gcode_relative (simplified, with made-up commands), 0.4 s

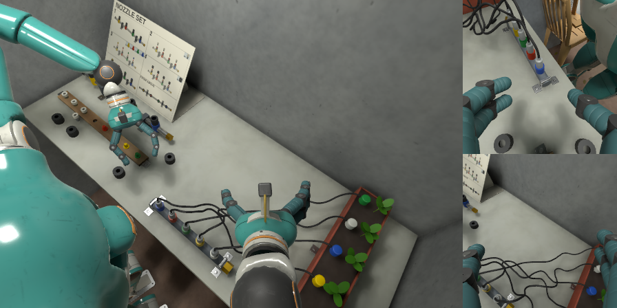R 432 -145 391, 57 58 -58, 80 -56 22, 126, tips 0 -75 146, 12 74 147, -12 74 147. L 286 201 170, -8 -73 -68, -98 19 -9, 65, tips 0 42 146, 12 -41 147, -12 -41 147. Base. Camera 237 -269 850, 35 42 -84, 84 -55 7

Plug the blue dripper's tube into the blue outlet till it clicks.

M2
